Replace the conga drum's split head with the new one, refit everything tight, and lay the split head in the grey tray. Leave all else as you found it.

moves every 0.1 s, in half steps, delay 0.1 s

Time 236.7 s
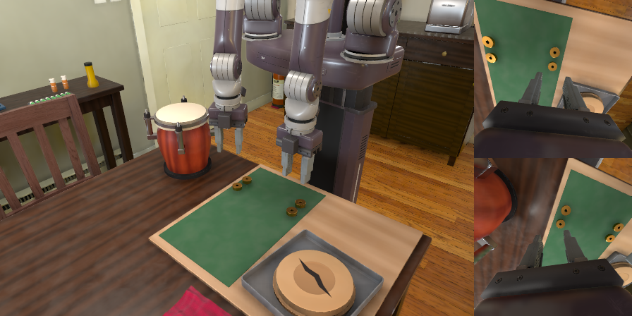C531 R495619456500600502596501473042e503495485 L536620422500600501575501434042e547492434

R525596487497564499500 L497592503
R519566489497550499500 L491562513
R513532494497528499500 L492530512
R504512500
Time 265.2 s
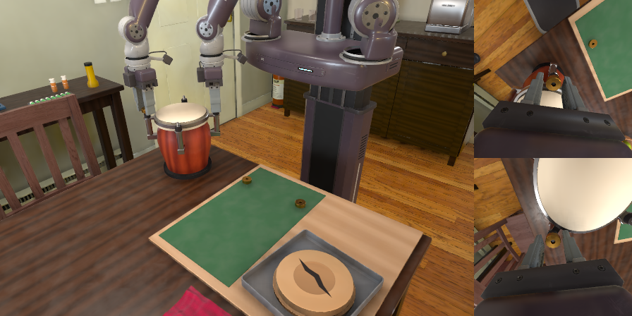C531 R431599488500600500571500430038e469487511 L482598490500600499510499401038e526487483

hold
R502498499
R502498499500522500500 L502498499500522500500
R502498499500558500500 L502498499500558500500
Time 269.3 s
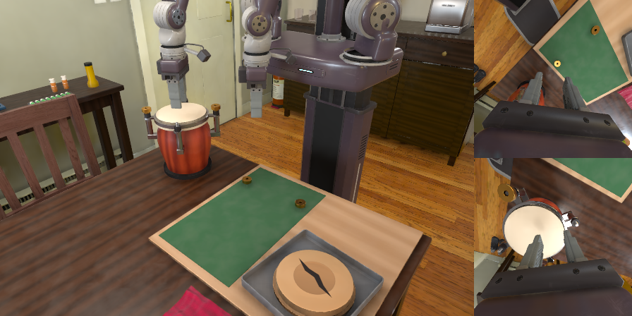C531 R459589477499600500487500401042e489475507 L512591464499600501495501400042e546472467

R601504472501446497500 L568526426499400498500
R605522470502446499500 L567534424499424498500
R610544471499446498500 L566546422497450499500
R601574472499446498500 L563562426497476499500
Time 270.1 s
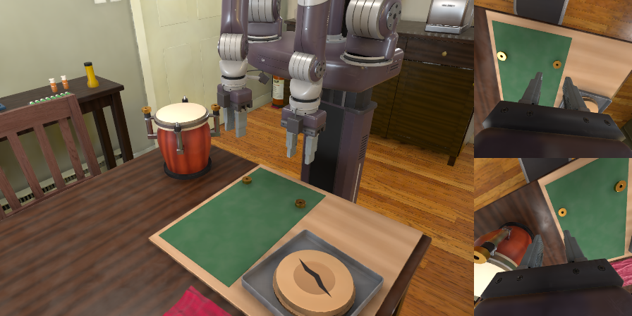C531 R499610465499600501564501423042e506487489 L540613433500600500576500435042e547487440

R528620490497482499500 L508604490
R522594490 L497582503
R516562493 L492556510
R509532496 L493528510
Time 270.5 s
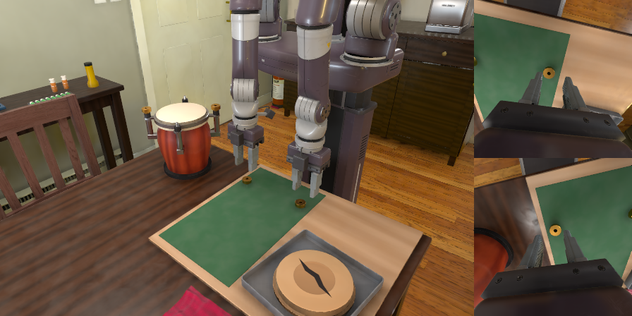C531 R505634461500600501575501434042e509509478 L543634429500600500576500435042e543507431

hold
L499500503
hold
hold
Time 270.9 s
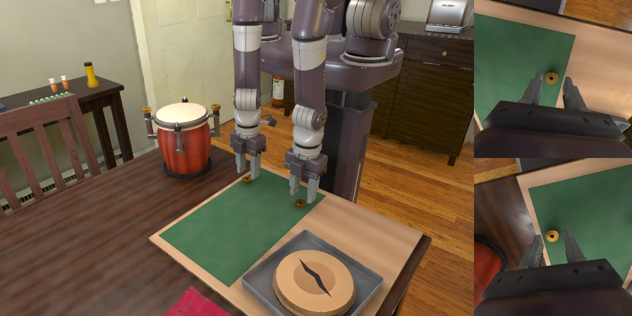C531 R507638461500600500575500434042e509513476 L542637430500600500576500434042e542511431

hold
R499500503500498500500 L498498501
R497500503 L496498502
hold
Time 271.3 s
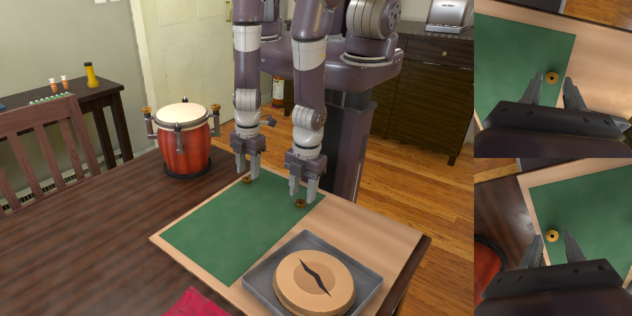C531 R506638461500600500576500434042e509513476 L541637430500600500575500434042e542511431

hold
hold
R498512501 L498514501
R497528499 L496528500
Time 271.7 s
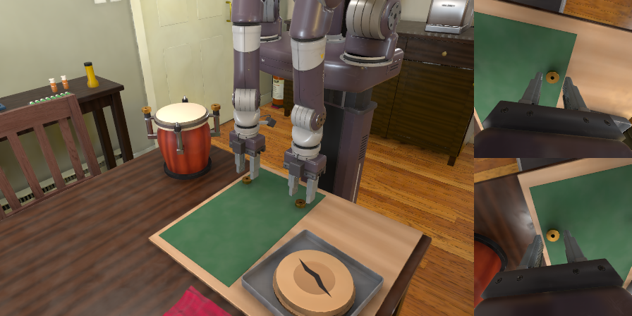C531 R506638461500600500576500435042e509513476 L541638430500600500575500434042e541511431

R498534501 L496532500
R498528501 L498526501500500500500
R499514503 L501516502
R501504502
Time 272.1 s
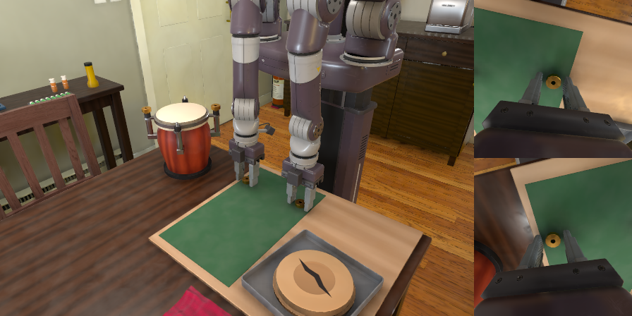C531 R505645460500600500576500434042e508519475 L540644430500600500575500434042e540517430

hold
R502498504
R501498502500500500479 L501498502500500500479
hold
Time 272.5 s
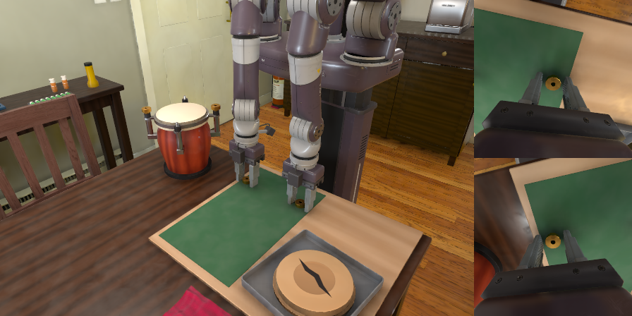C531 R506645461500600500576500435037e508519475 L540644430500600500575500434042e540518430

hold
hold
R499496503500500500492 L499496503
R499486503 L499484503500500500492
R499468503 L500466500
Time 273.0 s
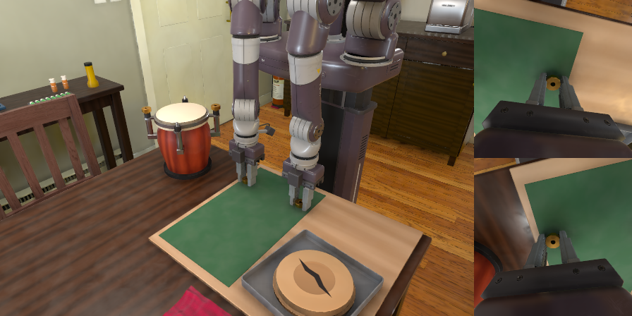C531 R505645460500600500576500435028e508519475 L540644430500600500575500434028e540518430

R493438510 L505438496
R486412517500496500500 L506410493
R479390522500482500500 L498386495
R477378526500466500500 L484378498
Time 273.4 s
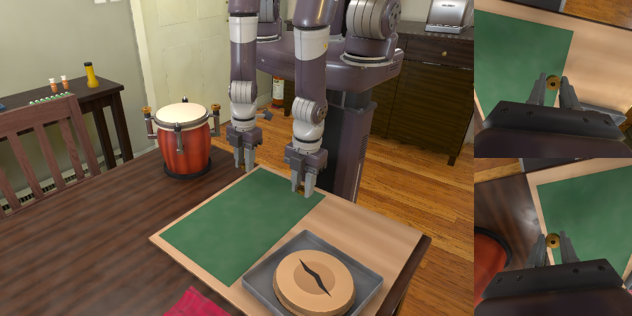C531 R504631462500600500577500436028e508508478 L541630428499600500575500434028e543506431

R478382530501452502500 L469388505
R476396530501440502500 L460404509
R474402534503432501500 L447414513502490499500
R468396545503422501500 L427418518502470499500
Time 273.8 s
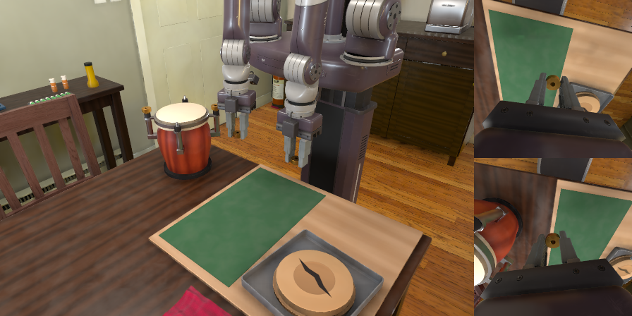C531 R499608468500600499595500468028e506487490 L534607429500600500576500435028e548485441

R457400561503416501500 L408426524500444500500
R447418577501414502500 L395436530500422500500
R438442587501414502500 L385446536500406500500
R432470592503414503500 L378458541500402500500
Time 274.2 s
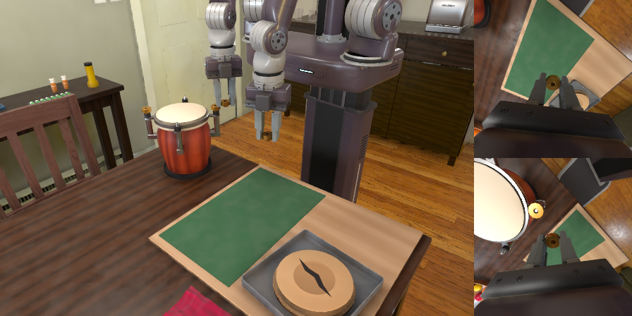C531 R490589481501600499596500527028e504471508 L515593434501600500596499473028e546476450

R429488591503412503500 L376468547501400502500
R427498587503412503500 L373476550501400502500
R428500585502412504500 L371482556501400502500
R427498581502412504500 L371488560499400503500
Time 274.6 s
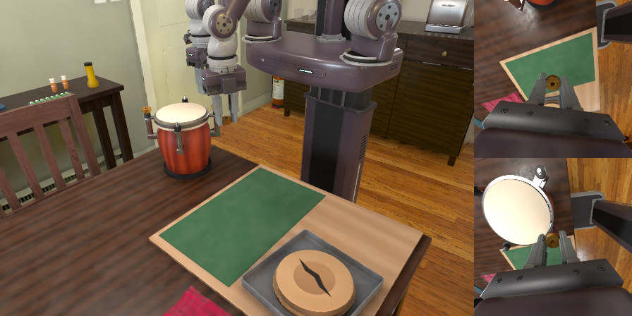C531 R475587499501600499563500578028e498467520 L490587443501600500590499543028e536478457

R429498576502414504500 L377494564499400503500
R432498568503412503500 L386498564499398503500
R442498552503420503500 L404500560501408502500
R458498528502434504500 L433500550501424502500
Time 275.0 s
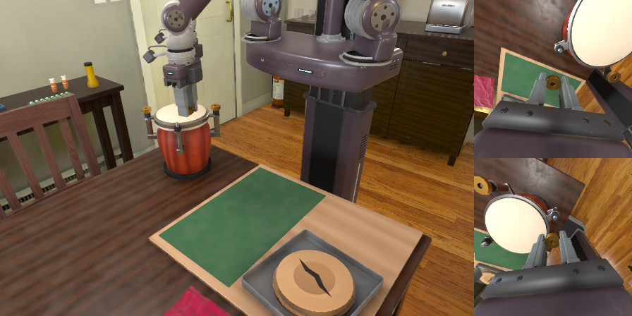C531 R461587513501600499506501600028e491468527 L465585456501600500540500592028e523488463

R476498511502456504500 L461498535501448502500
R490496502501478502500 L484498518499474503500
R500496500
hold
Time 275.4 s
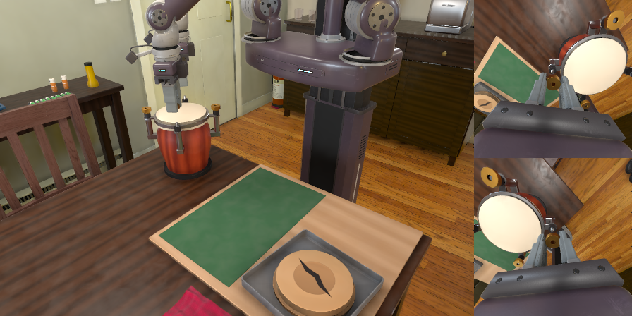C531 R456587516500600500479500598028e488468529 L457585462500600500510500599028e517494467

hold
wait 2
R504498500 L505498498
R506498499
hold
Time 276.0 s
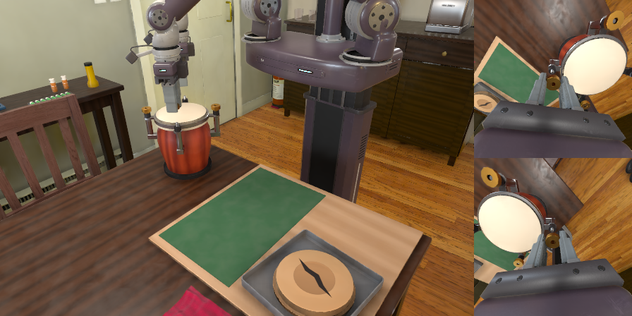C531 R456587516500600500479500598028e488469529 L457586462500600500510500599028e517494467

hold
R502498499
R502500499500500500490e486494493 L503500501500500500490e495496498
R501510497 L504510500501500502500
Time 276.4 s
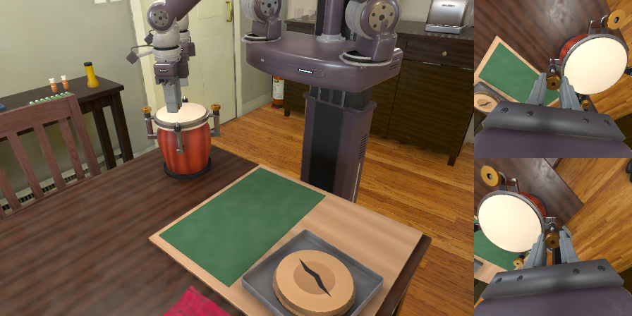C531 R457587516500600500479500598028e488469529 L457586462500600500510500599028e517494467

R501522497501500497500 L504524500502500504500
R501530497502500495500 L506534499501500506500
R502528499502500495500 L504530498501500508500
R502526499500500496500 L504526500501500506500
